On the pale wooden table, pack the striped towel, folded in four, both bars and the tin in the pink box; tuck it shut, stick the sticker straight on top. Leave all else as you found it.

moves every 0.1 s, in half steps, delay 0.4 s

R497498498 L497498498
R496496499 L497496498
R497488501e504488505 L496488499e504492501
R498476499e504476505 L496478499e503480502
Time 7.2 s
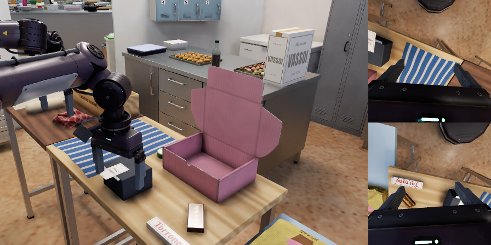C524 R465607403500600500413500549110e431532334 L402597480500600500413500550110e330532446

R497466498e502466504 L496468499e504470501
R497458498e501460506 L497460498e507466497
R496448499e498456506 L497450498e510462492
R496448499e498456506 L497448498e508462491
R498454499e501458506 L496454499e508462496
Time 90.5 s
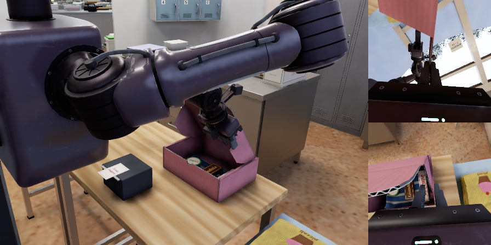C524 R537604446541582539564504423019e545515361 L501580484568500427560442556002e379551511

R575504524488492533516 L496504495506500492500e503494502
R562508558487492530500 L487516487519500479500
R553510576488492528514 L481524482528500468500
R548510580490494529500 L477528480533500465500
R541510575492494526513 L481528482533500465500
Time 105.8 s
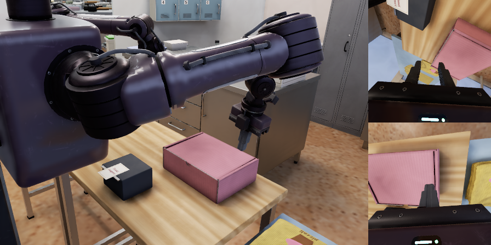C524 R549614457491599510568514428000e543522379 L486596474524580445554536576038e393533514

L434522466453472509500
L435524468453474509500
L433524470453474509500
L433522470453472509500
L433522470455472511500
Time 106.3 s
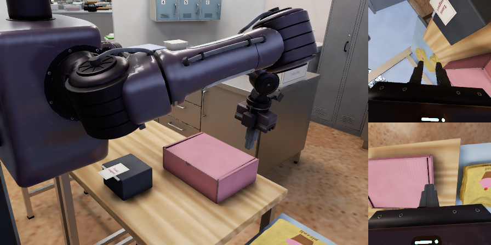C524 R553613456494600507568509427000e542521381 L468601463536552423529572563027e367543508

L432526472455472511500
L437536475456474509500
L445550478461476508500
L464568486475484505500
L486578493489494502500
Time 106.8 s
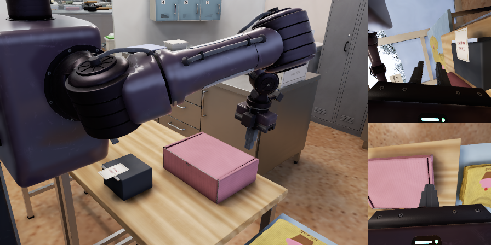C524 R553613457494600507568509427000e542521382 L450608455554520418508595529027e350542497

L498572496497498501500e548550529
L499554497
L499528497
hold
hold
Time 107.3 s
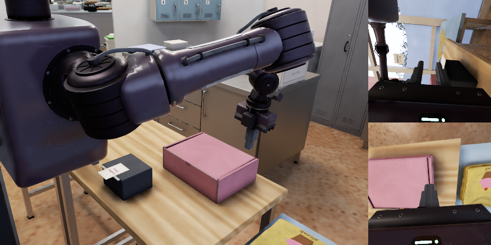C524 R553613457494600507568509427000e542521382 L438624451567500426500600500027e352547499

hold
hold
hold
R501500498 L501500498
R500500500 L503498499
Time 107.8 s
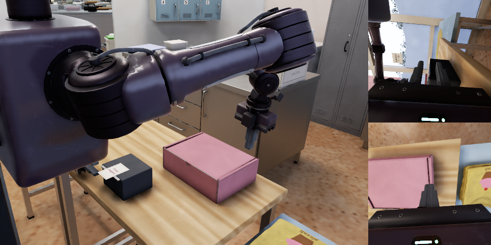C524 R553613457494600507568509427000e542521382 L437631450568500426500600500027e357553501

L501498498
hold
hold
L512498482500502500500
L523498465
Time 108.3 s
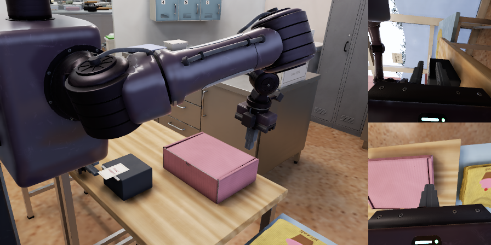C524 R553613457494600507568509427000e542521382 L438631451568500426500600500027e357553501

L527498463
L523500470
L513500480
R499498497
hold
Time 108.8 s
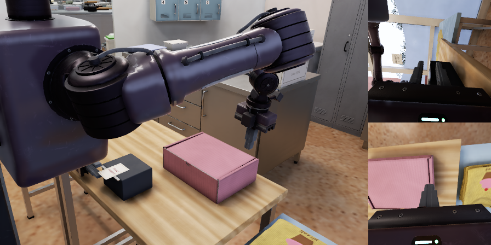C524 R553613457494600507568509427000e542521382 L441631446567500426500600500027e359554502

L498498499500500500473
hold
hold
hold
hold
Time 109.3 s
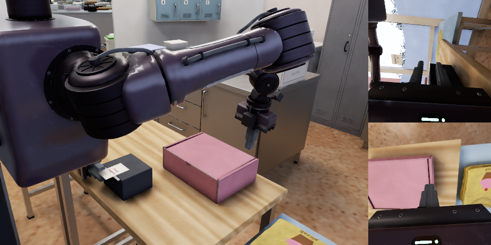C524 R553613457494600507568509427000e542521382 L444631443567500426500600500027e360556502

hold
hold
hold
hold
hold
hold
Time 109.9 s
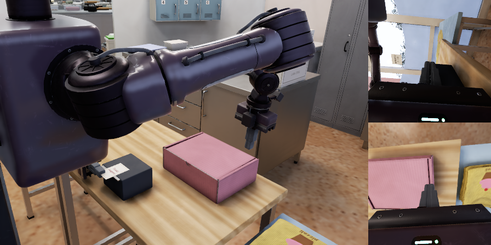C524 R553613457494600507568509427000e542521382 L444631444567500426500600500000e360556502

hold
hold
L499500494
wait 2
L496480492
L492458490
L492430487
L500412493502500501500
L533424505506502506500
L565450517509502508500
L588476527512500511500
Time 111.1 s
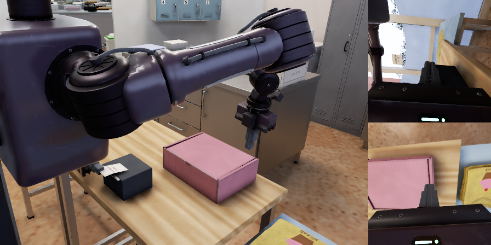C524 R553614457494600507568509427000e542521382 L443627443567500426500600500000e358553501

L597496531514500512500
L600504531514500512500
L598504529514500512500e570520539
L595504530516500513500e574514537
L597504531516498513500e579512533
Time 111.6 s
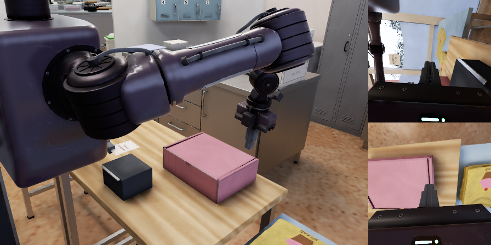C524 R553613457494600507568509427000e542521382 L452611445567507426495600505000e352545499

L597504531514498514500
L597504531516500513500
L597504531514500512500
R496500499 L594502532514498512500
R479502517 L594502532516498513500e602492510
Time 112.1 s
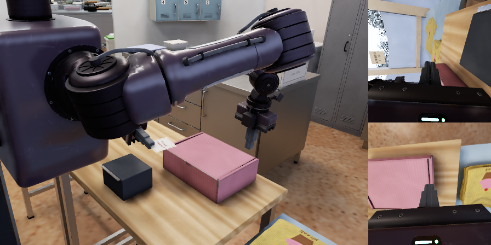C524 R553613457494600507568509427000e542521382 L482612455564527428482596520000e371551509

R457504539 L591508529516500513500e602488503
R440506558 L565524522511500509500e582498497
R428508568498502499500 L539538514507498504500
R427510567 L514538507
R434512559501502498500 L499530502502500501500
